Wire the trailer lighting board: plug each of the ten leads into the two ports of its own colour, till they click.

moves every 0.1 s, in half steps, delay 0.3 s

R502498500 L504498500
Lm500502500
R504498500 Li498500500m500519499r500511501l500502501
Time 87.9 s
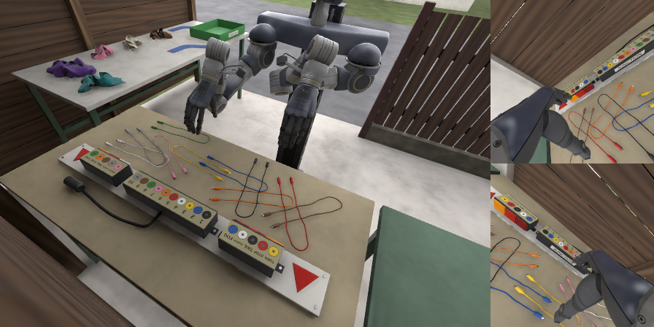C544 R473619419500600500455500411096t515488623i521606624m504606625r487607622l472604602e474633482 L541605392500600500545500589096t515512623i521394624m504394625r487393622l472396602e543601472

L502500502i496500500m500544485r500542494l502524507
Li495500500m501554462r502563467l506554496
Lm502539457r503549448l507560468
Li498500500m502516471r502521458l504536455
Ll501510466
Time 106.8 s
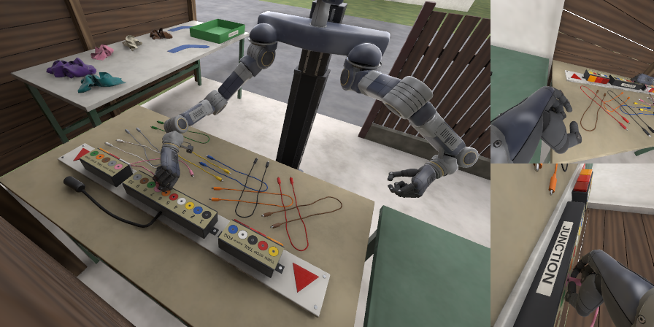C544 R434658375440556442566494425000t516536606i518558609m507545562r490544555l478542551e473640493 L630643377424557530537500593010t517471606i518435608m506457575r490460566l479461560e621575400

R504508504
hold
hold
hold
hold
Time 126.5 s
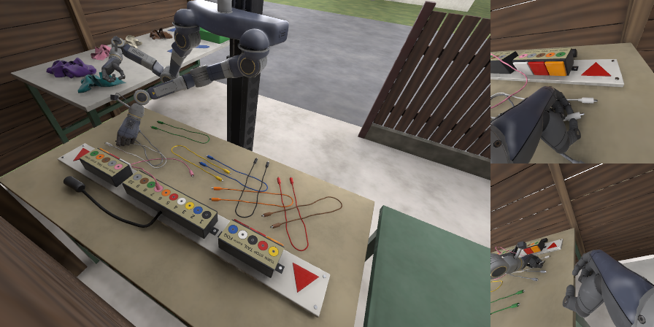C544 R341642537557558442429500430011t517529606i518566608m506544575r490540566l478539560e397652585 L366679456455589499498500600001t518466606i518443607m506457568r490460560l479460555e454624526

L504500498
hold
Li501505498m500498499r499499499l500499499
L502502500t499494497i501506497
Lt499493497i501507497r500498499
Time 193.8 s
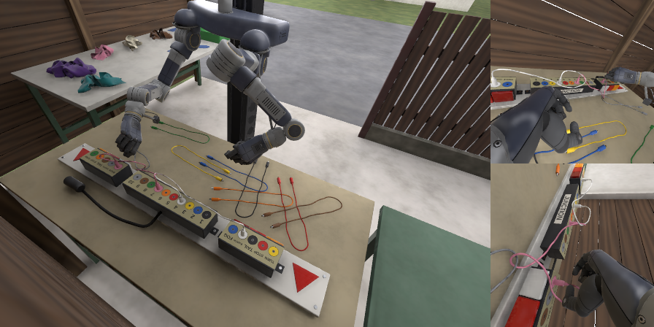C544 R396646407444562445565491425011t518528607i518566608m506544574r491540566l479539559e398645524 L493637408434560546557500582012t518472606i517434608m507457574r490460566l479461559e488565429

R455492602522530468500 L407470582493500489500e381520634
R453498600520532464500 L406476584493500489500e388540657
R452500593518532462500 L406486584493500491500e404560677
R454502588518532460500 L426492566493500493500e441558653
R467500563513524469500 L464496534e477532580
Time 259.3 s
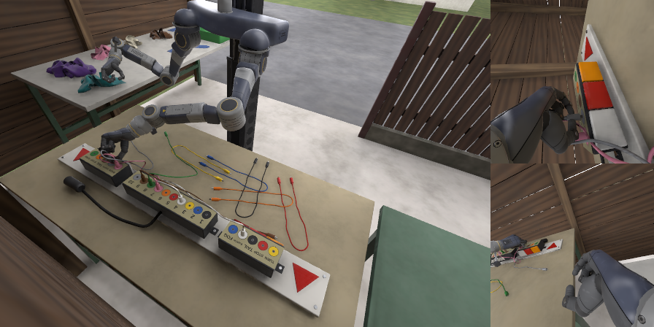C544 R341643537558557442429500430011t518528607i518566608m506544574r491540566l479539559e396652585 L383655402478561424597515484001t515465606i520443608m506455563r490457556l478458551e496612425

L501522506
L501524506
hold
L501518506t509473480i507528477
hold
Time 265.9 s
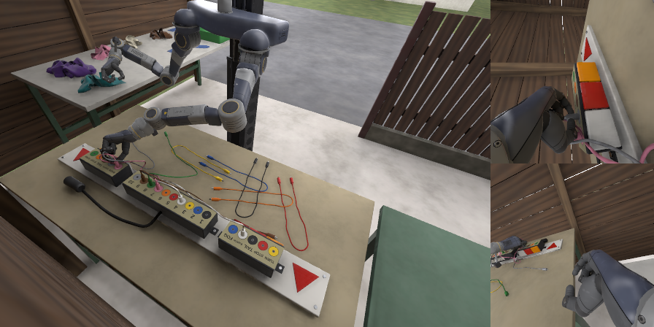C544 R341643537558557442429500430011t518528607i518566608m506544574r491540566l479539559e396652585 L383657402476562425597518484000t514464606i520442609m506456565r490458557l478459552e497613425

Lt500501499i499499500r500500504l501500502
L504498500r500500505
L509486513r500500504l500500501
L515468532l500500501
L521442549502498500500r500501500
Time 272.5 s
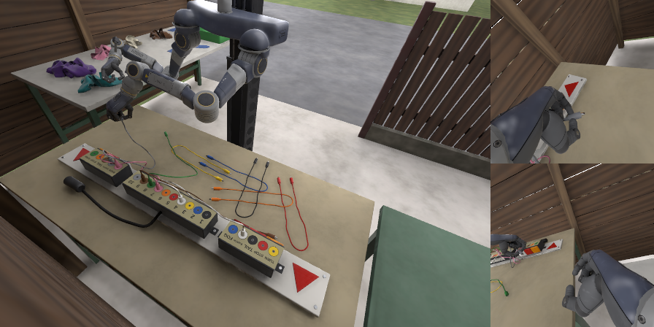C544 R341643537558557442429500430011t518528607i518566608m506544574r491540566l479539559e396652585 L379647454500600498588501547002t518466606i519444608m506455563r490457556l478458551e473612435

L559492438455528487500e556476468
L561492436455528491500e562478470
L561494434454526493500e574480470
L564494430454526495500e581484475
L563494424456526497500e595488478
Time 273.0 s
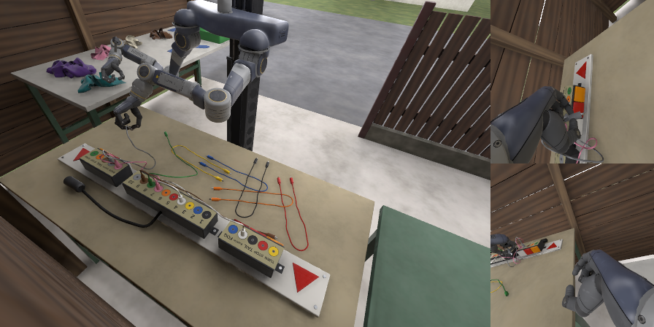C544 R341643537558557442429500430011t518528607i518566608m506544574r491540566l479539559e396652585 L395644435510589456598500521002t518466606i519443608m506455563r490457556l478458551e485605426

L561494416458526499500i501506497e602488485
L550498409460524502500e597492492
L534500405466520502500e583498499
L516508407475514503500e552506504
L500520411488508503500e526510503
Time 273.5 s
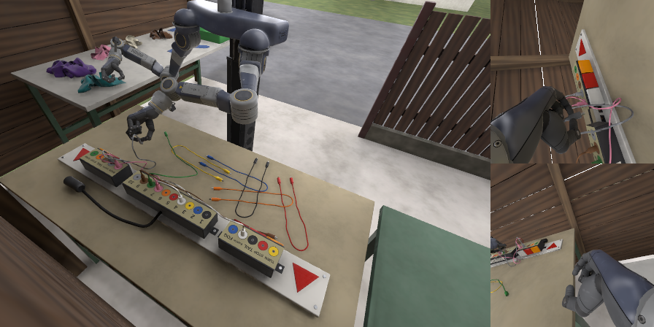C544 R341643537558557442429500430011t518528607i518566608m506544574r491540566l479539559e396652585 L411642413497562422600500496002t518466606i519443608m506455563r490457556l478458551e510601420

L492530427496504502500e504516502
L493536455t500495498e494524503
L494530479t500494497i502507496e492524503
L499514494t500495498i501506497e496512502
Li501505497
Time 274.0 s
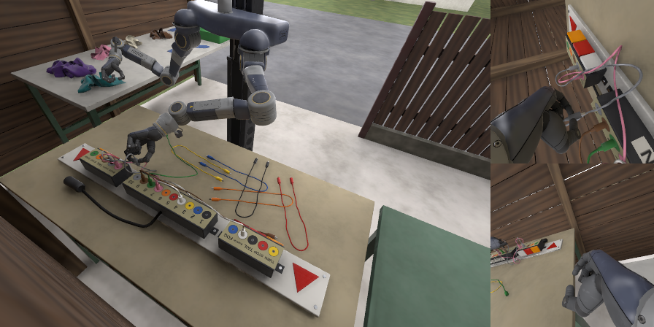C544 R341643537558557442429500430011t518528607i518566608m506544574r491540566l479539559e396652585 L413645388486546412599500484002t518466606i519443608m506455563r490457556l478458551e522602420

hold
hold
L500504502497500506500
L498510502495500511500
L498512500493500513500
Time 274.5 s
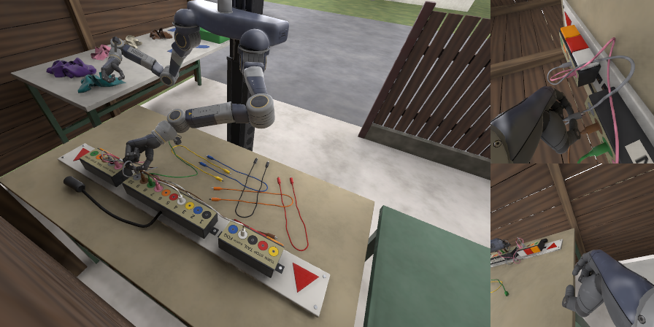C544 R341643537558557442429500430011t518528607i518566608m506544574r491540566l479539559e396652585 L413649386486546412599500484002t518466606i519444608m506455563r490457556l478458551e521605421

L500512500493500511500
L502510502
L502506502
L502504500
L502506500
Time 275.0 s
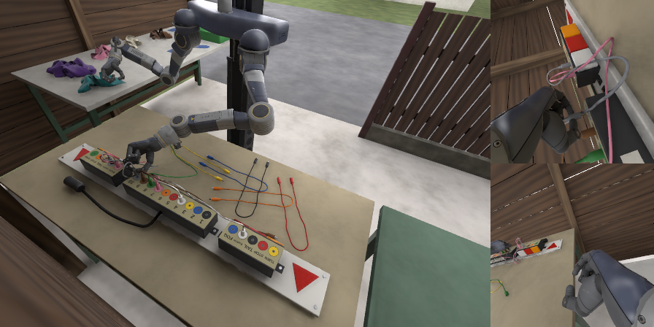C544 R341643537558557442429500430011t518528607i518566608m506544574r491540566l479539559e396652585 L412652386482541410598507484002t518466606i519444608m506455563r490457556l478458551e523615424

L502508502
L502508502502500500500
L502510500514500500500i500506497
L502510500526502497500t502494497i501507496
L502508500533504494500t502492496i501508496
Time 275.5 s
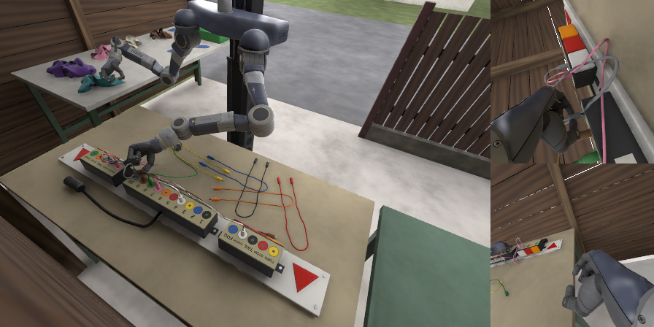C544 R341643537558557442429500430011t518528607i518566608m506544574r491540566l479539559e396652585 L412654386482540410598508484002t517466606i519444608m506455563r490457556l478458551e523618425

L504506500533502494500t503491496i502509495
L502504502521500496500t502489495i502510495
L502504502508500499500t502488494i502512494
hold
Lt503488494
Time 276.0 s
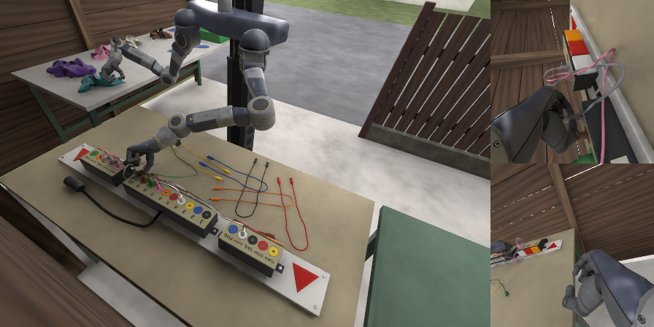C544 R341643537558557442429500430011t518528607i518566608m506544574r491540566l479539559e396652585 L412655386482559421598508484002t516466606i519443607m506455563r490457556l478458551e522606421

hold
hold
L506506501500500502500t504484491i496514491
L506508503502500504500t506476484i498520484m500500501r500501501l501501501
L506510501t507472480i500525479r500500501
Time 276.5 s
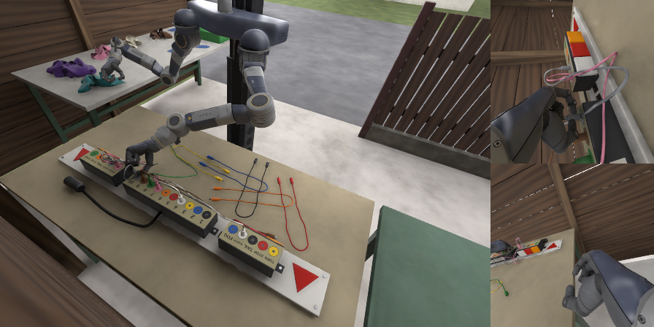C544 R341643537558557442429500430011t518528607i518566608m506544574r491540566l479539559e396652585 L411656386483562423598509485001t515466606i525444608m506455563r490457556l478458551e521604421

L504510500t507472480i504527476
L502514500i506528476r500500499l500499500
L502516502m500500499r500500499
L504518504
L502520504
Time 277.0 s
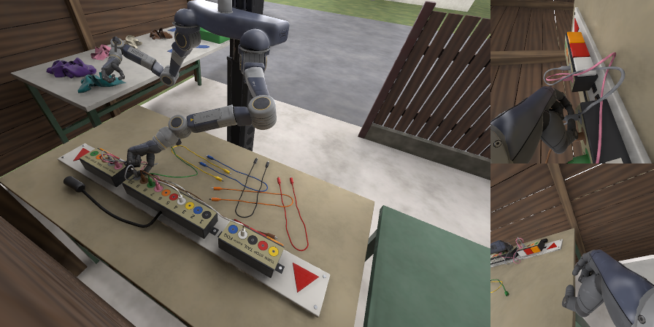C544 R341642537558557442429500430011t518528607i518566608m506544574r491540566l479539559e396652585 L412657387481562423598511484001t514464606i519443609m506455563r490457557l479459552e523607421

hold
hold
hold
hold
L502506502
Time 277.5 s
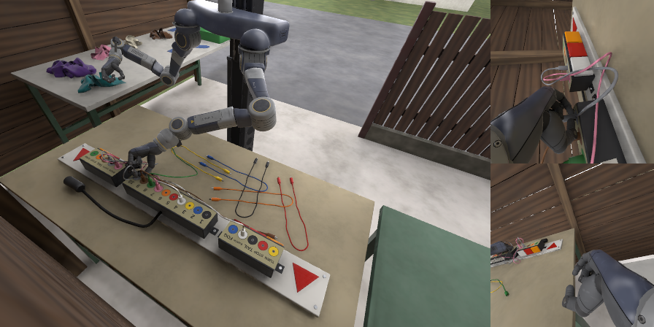C544 R341643537558557442429500430011t518528607i518566608m506544574r491540566l479539559e396652585 L412659387481561423598511485000t514464606i518442610m506455563r490457556l478458551e523609422

L500502502
L500498502e494490497
L500496502e494490497
Le496492498
hold
Lt507472479i507529474
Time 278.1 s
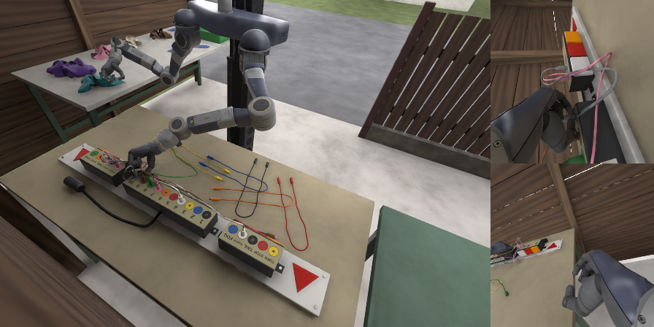C544 R341643537558557442429500430011t518528607i518566608m506544574r491540566l479539559e396652585 L412659387482562424598510485000t514464606i518442610m506455563r490457556l478458551e523608421

hold
hold
L500500502
hold
hold
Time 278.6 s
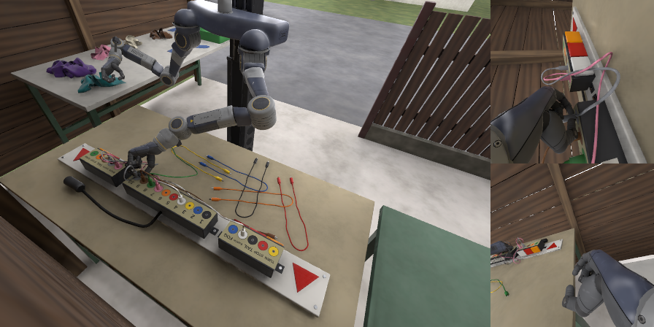C544 R341642537558557442429500430011t518528607i518566608m506544574r491540566l479539559e396652585 L412658386482562424598510485000t514464606i518442610m506455563r490457556l478458551e522607421

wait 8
Li507529475
Lt506479486i505523482m500501503r500501502l501501501
Lt504493495i502508492m500502507r500501504l501501503
Lt503503500i499496497m500501506r500503507l501502504
L500500502t503505501i499494498m500501508r500502508l501502506
Lt503505501m500500506r500501507
Lm500500503l500501504
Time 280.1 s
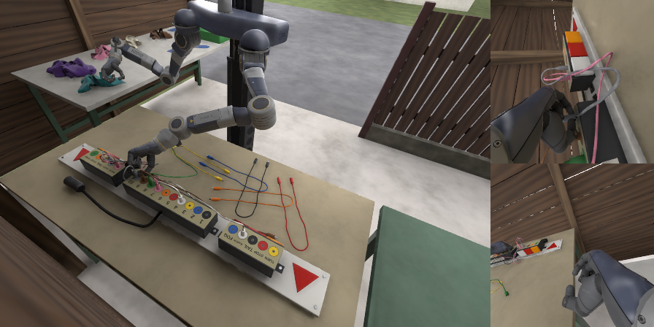C544 R341643537558557442429500430011t518528607i518566608m506544574r491540566l479539559e396652585 L412658386482562423598510485000t515464606i519443610m506456566r490458558l479459553e522607421

Lt500501500m500499502r500499503
Lt499499500i500501500l500500501
L502494496i500501500
L503488494t500499500r499500500
L503482494
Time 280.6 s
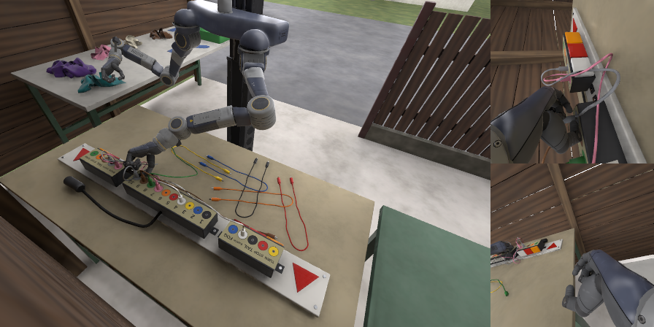C544 R341643537558557442429500430011t518528607i518566608m506544574r491540566l479539559e396652585 L412658387481562424598511484008t518470606i518437608m506457574r490460567l479461560e522607421

L503480494
Lr500500499
hold
L502498500r500500499
hold
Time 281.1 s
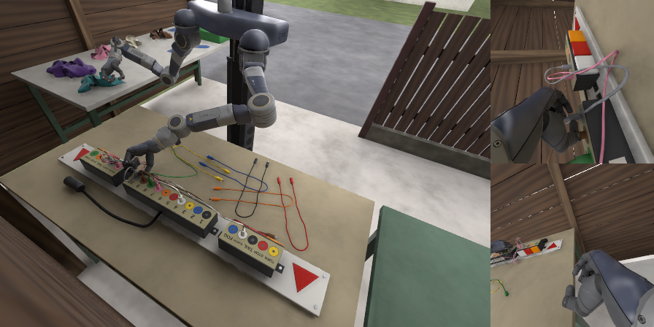C544 R341643537558557442429500430011t518528607i518566608m506544574r491540566l479539559e396652585 L412655385481562424598510485007t517469606i518437608m506456575r490460568l479461560e522604421

hold
Lt500496500i501504500
Lt500495500i501505500
Li501505500
Lt500502500
Lt500498498i500504498m500500499r500500498l500500499
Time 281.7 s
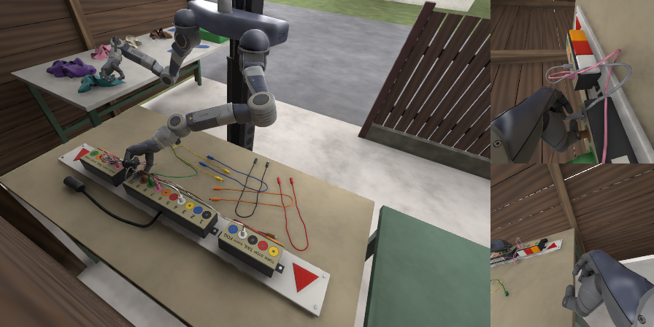C544 R341643537558557442429500430011t518528607i518566608m506544574r491540566l479539559e396652585 L412655385481562424598510485004t518467607i518440608m506456575r490460567l479461560e522603421

Lt501492495i501508495m500500497r500500497l500500497
Lt501488493i502511493l501500497
Lm500500497r500500497
Lm500500497r500500497l501499497
Lm500500497r500500497
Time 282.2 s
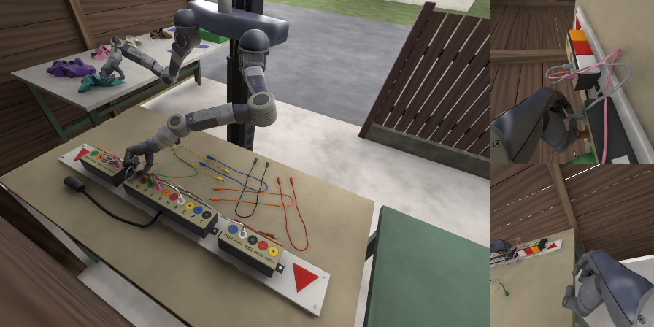C544 R341643537558557442429500430011t518528607i518566608m506544574r491540566l479539559e396652585 L412655385482562424598510485001t518465606i519443607m506456573r490460565l479461558e522603421

Lt501490496i502509496m500500497r500500497l500500498
Lt501494498i501506498m500500497r500500497l500500498
Li501506497m500500497l500500498
L502504502498500498500t501489494i501510494m500500497r500499498l500499498
L502510504498500496500t501486492i502513492m500500497r500499498
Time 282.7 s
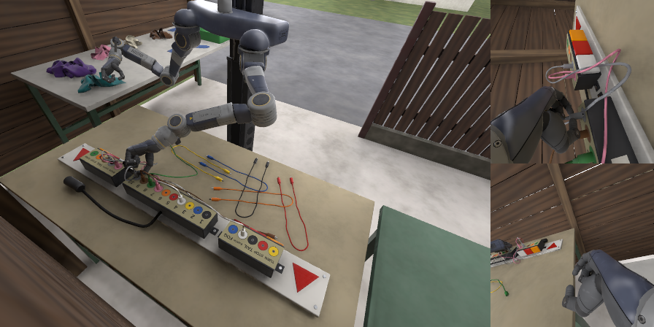C544 R341643537558557442429500430011t518528607i518566608m506544574r491540566l479539559e396652585 L412655385481562424598510485001t518465606i519443608m507456568r490460560l479460554e522603421

L504512504t502484491i503515491m500499498l500499499
L504516502t503482490i503517489m500499498r500499499l500499499
L504520500t504479487i502520486r500499499
L504522500t505477485i504522484r500499499
L502524502t507475483i505524481r500499499
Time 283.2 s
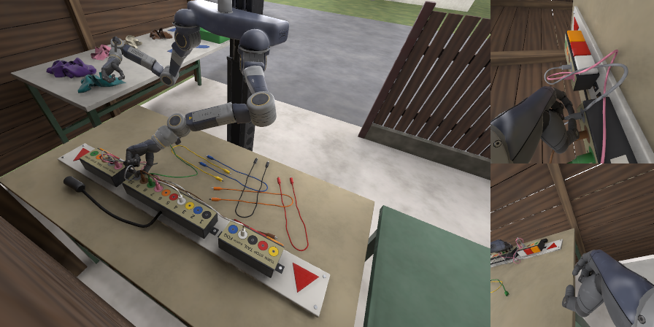C544 R341643537558557442429500430011t518528607i518566608m506544574r491540566l479539559e396652585 L412655386482561423598509484001t516465606i520443608m507455564r490459557l478459552e522603420

L502522502t507473481i506526479r500499499
hold
hold
hold
hold
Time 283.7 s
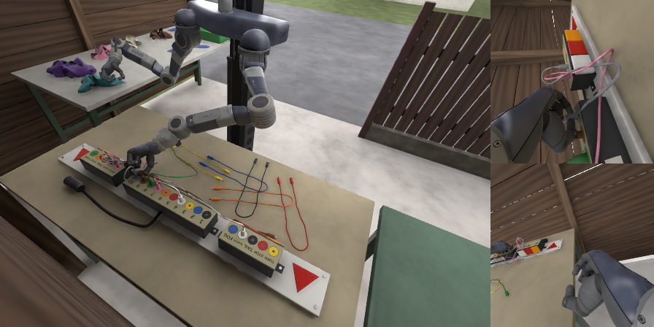C544 R341642537558557442429500430011t518528607i518566608m506544574r491540566l479539559e396652585 L412657386482561423598509485000t514463605i518442608m507455563r490458556l478458551e522606421

L502512502
L502504504
L502500504
L502498502
L502496502
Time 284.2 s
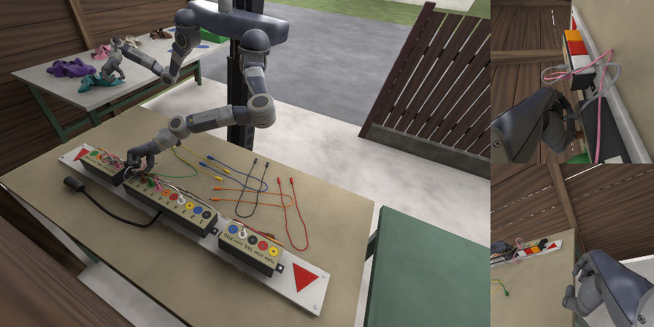C544 R341643537558557442429500430011t518528607i518566608m506544574r491540566l479539559e396652585 L412657386482561423598509485000t514463605i518442608m507455563r490458556l478458551e522605421

hold
Lt507476484i506524482m500500499r499499499
Lt506480487i505521485m500499498r499499498l500499499
Lt505484491i504518489
Lt504486493i503515491r500499499
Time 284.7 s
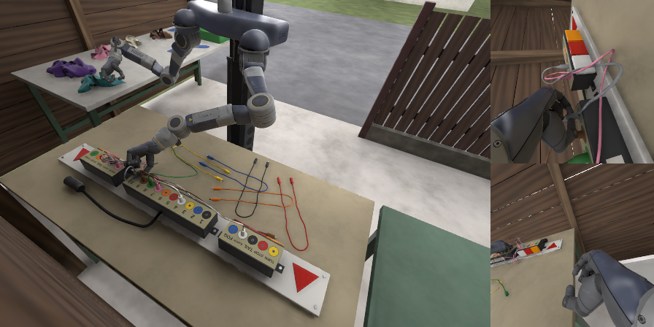C544 R341643537558557442429500430011t518528607i518566608m506544574r491540566l479539559e396652585 L412657386483562423598508485000t515463606i518442608m507455563r490457556l478458551e522604421

Lt505483490i504518488m500500501
L502496502t505481488i504520487m500501501r500500501
L502492502t505479487i504521485m500501501
L502486502t506478486i505522484l501501501
L502484502t505481489i504519487
L502486502t504485492i503515490m500499499r500499499l500500499
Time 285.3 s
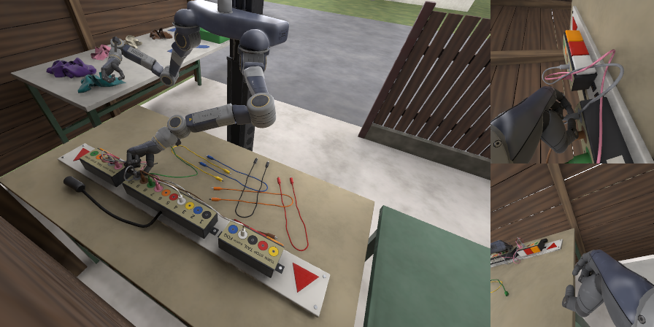C544 R341643537558557442429500430011t518528607i518566608m506544574r491540566l479539559e396652585 L412657386483562423598508485000t515464606i519443609m507454562r490456555l478457550e522604421

L502494504t503488494i502512493l500499499
L495502506
L489502507m500501501r500501500l500500501
L485500508
L485500508
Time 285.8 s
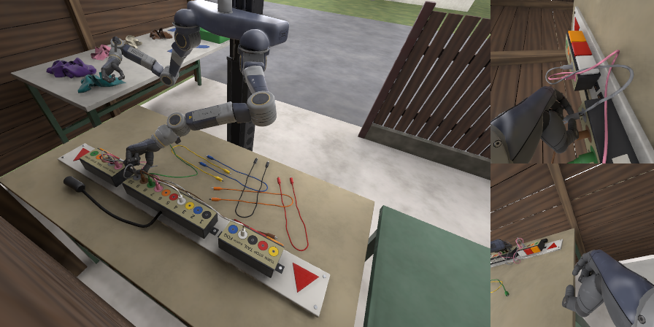C544 R341642537558557442429500430011t518528607i518566608m506544574r491540566l479539559e396652585 L412654386482561423598509484001t516465606i518443609m507454561r490456555l478458550e522603420

L485500510
L487498511
L493498507
L500500502
L511498495
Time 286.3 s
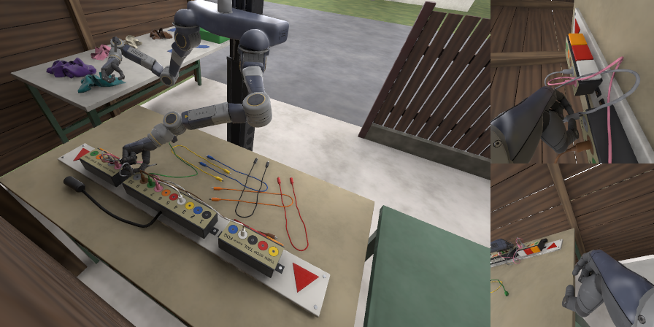C544 R341643537558557442429500430011t518528607i518566608m506544574r491540566l479539559e396652585 L408655388483562423598508485000t515465606i518443609m507455562r490457555l477458550e518604420

L521496490
L525496489
L523498488
L517498492
L513500495
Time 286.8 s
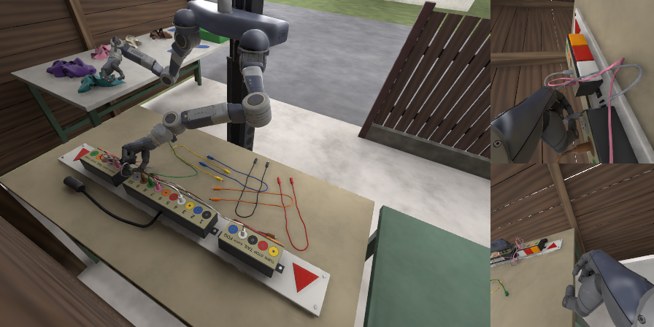C544 R341643537558557442429500430011t518528607i518566608m506544574r491540566l479539559e396652585 L408655388483562423598508485000t515465606i518443609m507455562r490457555l477458550e519604420

L506500499
hold
hold
L502498498498500496500e486482497
L502498496497500492500
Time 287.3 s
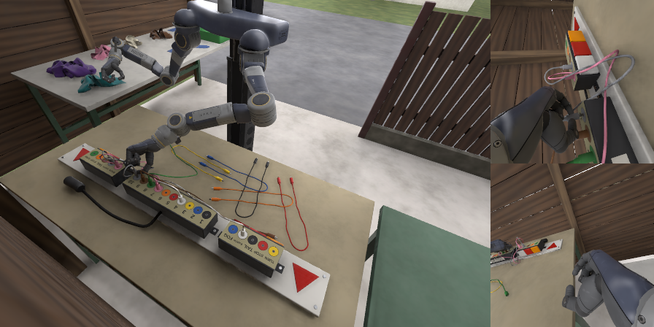C544 R341643537558557442429500430011t518528607i518566608m506544574r491540566l479539559e396652585 L412655386483562423598508484000t515465606i518443609m507455562r490457555l477458550e522603421

hold
L502502500
L504504500
L502504500
L502506500
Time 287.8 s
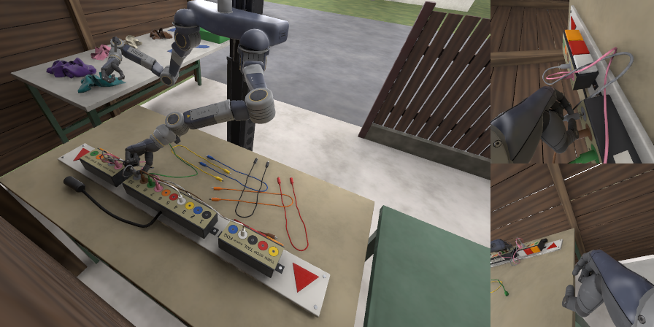C544 R341643537558557442429500430011t518528607i518566608m506544574r491540566l479539559e396652585 L412655385485561422599504484000t515465606i518443609m507455562r490457555l477458550e520599420

L502508500
L504508498t504486493i503514491r500500501
L504510498t504484491i503516489
Lt504482490i504518488
Lt505480488i505520486
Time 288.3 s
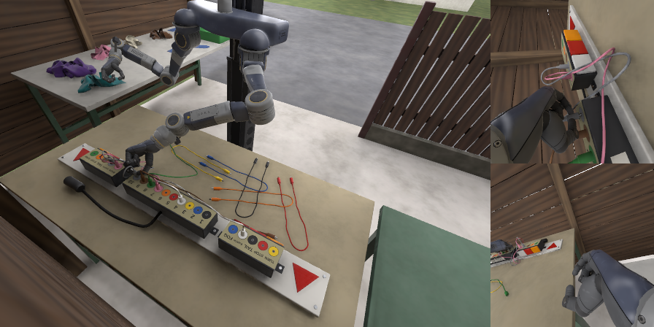C544 R341643537558557442429500430011t518528607i518566608m506544574r491540566l479539559e396652585 L412656385485561422599505484000t515464606i518443609m507455562r490457555l477458550e520601420

Lt505478486i504521484
Lt505477485i505522483
L504508500498500500500t506474483i506524481
L506508503488500503500t507473481i507526478
L506508505477500504500t507472480
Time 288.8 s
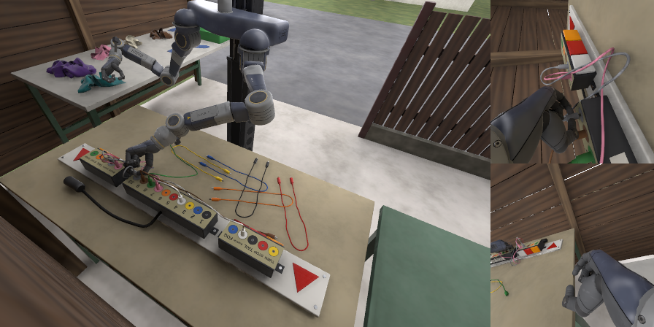C544 R341643537558557442429500430011t518528607i518566608m506544574r491540566l479539559e396652585 L412656385485561422599505484000t515464606i518443609m507455562r490457556l477458551e520601420

L506510503484500502500i507527477
L504514500494500501500
L504518500
L504520500
L504518500
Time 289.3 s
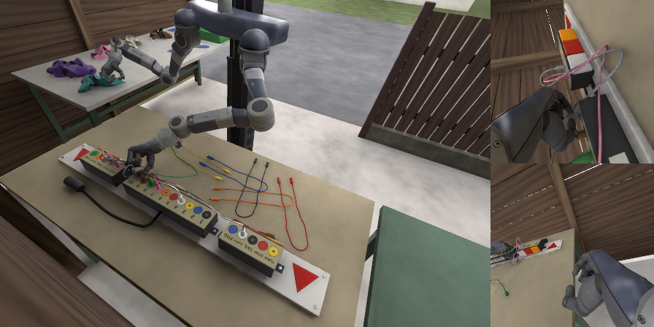C544 R341643537558557442429500430011t518528607i518566608m506544574r491540566l479539559e396652585 L412656386483551416599505484000t515463606i518442609m507455562r490457556l477458551e522609422

L504520500
hold
hold
L504512500
L504504500
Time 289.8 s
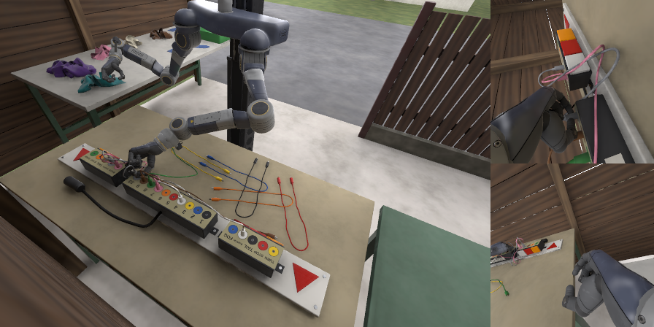C544 R341642537558557441429500430011t518528607i518566608m506544574r491540566l479539559e396652585 L412657386483551415598506484000t514463606i518442609m507455562r490457556l477458551e522612422

L504500500
L504498500
L504498500
hold
hold
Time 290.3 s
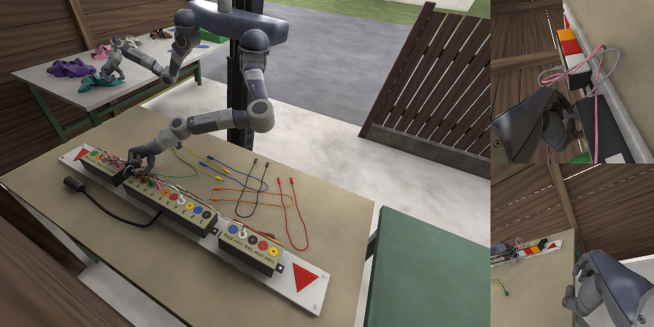C544 R341643537558557442429500430011t518528607i518566608m506544574r491540566l479539559e396652585 L412657386483552416599505484000t514463606i518442609m507455562r490457556l477458551e522611422

Rt499492500i499508500 L502498502t503485491i503516490
Rt497484505i497517506 Lt499500500i500501500
Rt497482512i498522516 Lt500501500i500499500
Rt499483516i499517516 L504500500t500503500i499497500
Rt501490511 Lt500503499i499497499
Rt501495505i500501502 Lt501507500i499493499m500501503r500501502l501501502
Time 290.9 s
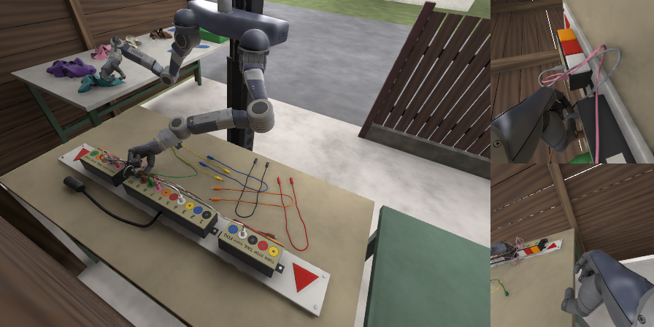C544 R341643537558557442429500430024t517520608i516574610m506544574r491540566l479539559e396652585 L412657386483551416599505484000t515464606i519442609m507455562r490457556l477458551e522611422

Rt500498501 Lt502505501i499493499m500501506r500500504l500501503
Rt501499500 Lt502503500i499497499m500500506r500501504l500501503
Rt499499500 Lt502501500i500500499m500500506r500503504l501502505
Rt499500500 Lm500500506r500503504l501501503
R507498487 L505488513i500501500r500502503l500500503
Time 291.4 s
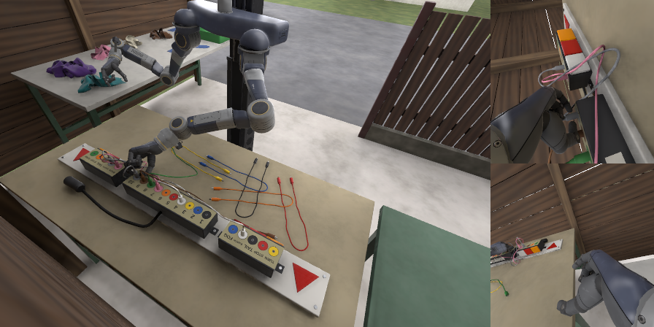C544 R341643537558557442429500430049t516503624i515591625m506544574r491540566l479539559e396652585 L412657386484551416599505484011t515471606i517434608m507456565r490458558l478459552e522611422

R516494464502502502500 L509470531r500500502l500500502e505478494
R529492437504502504500 L517448544m500500501r500500502e513458491
R540490412506502505500 L524426553502498498500e515446492
R545488396506502505500 L537422546512492497500r500499502l501500501e517434494
R548486389507504507500 L553436532526486497500e530422497
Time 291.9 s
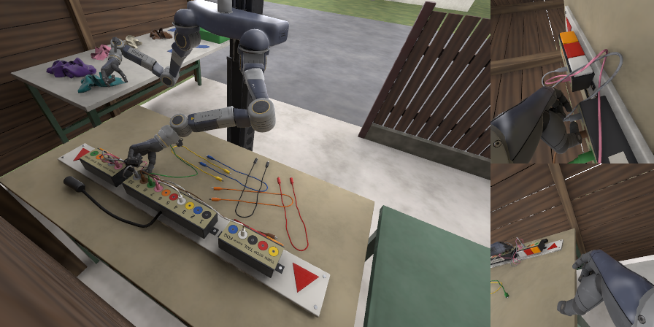C544 R342642533557558442428500430050t515503624i515591625m506544574r491540566l479539559e397653584 L413654389483551416599505484011t517472606i517434608m507456573r490461564l478460558e523609422

R549486385507504509500 L568458519539480496500l501501501
R549486385509504509500 L580476509547474497500
R549488387509506509500 L582486501552472500500
R549486387509506509500 L579494494554472502500
R551486385509504509500 L575498494552472504500
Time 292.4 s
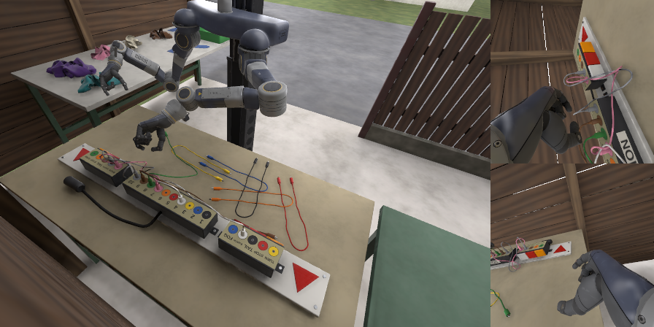C544 R353640505552565444427500432050t515503624i515591625m506544574r491540566l479539559e400657575 L425638400492566425600505494011t517472606i517434608m507456574r490460566l479460559e531591421

R549486385511504511500e456476457 L571500492552472506500
R549488387511506511500e451470448 L569502491553472510500
R547488386511506509500e451464434 L569504493553472514500
R547488386511506509500e454456421 L569504493551472516500
R549486387511506509500e461450411 L569504493548472519500
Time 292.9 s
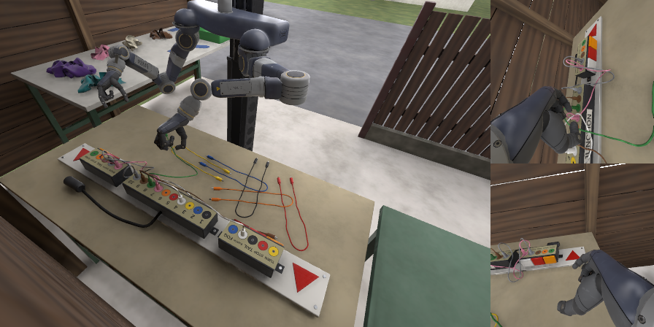C544 R366637474544574449424500435050t515503624i515591625m506544574r491540566l479539559e393654565 L446638400505593464597503522011t517472606i517434608m507456574r490460566l479461560e548585427

R549486387509506509500e472446402 L571506494548472521500
R547488386509506509500e485442398 L571506494548472523500
R545488386509506507500e499438395 L573506496545472527500
R545488386509504507500e511434395 L575506496543472529500
R544488390507504507500e523434400 L581508497541472531500
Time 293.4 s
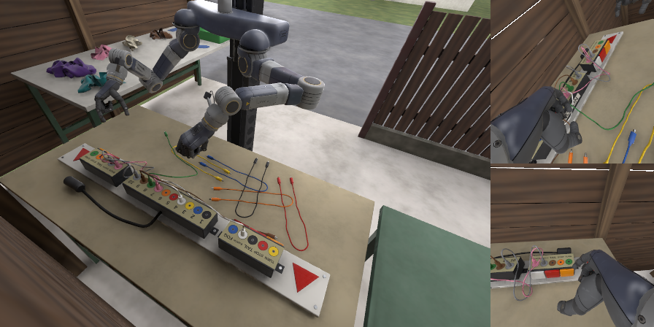C544 R379634442535583456421500439050t515503624i515591625m506544574r491540566l479539559e382642543 L465639399491599511588502548011t517472606i517434608m507456574r490460566l479461560e564595438

R541488398508504505500 L585510497539472532500
R534490413506504505500 L587510499537474534500
R523492436 L589510500533476534500
R512496463502502500500 L582510501527480529500e512540554
R502498486 L568508501520484520500
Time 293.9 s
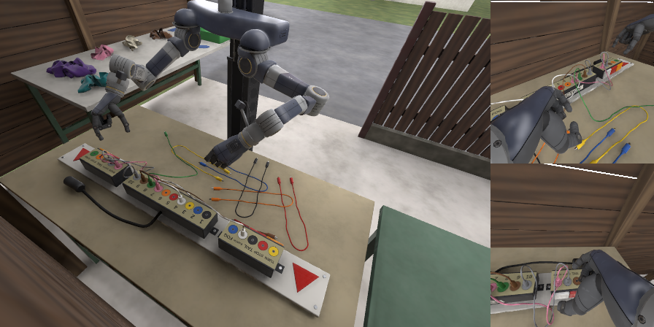C544 R392631411528588462419500441050t515503624i515591625m506544574r491540566l479539559e386624515 L485641399458581541571501570011t517472606i517434608m507456574r490460566l479461560e575611455

R498500500 L544504503511490513500
L520500504
hold
hold
hold
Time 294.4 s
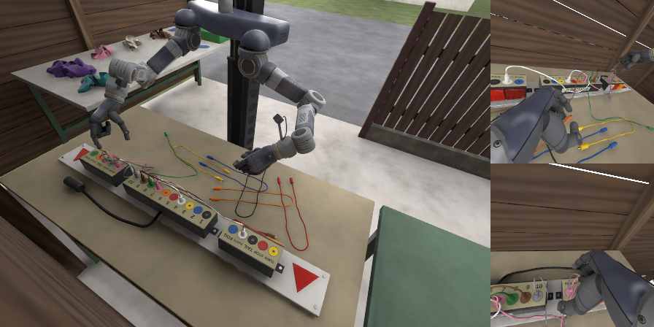C544 R396630401526589463418500442050t515503624i515591625m506544574r491540566l479539559e391618507 L504643398433557547557500582011t517472606i517434608m507456574r490460566l479461560e578622469

R500498504
hold
L496498504
R498500504
hold
hold
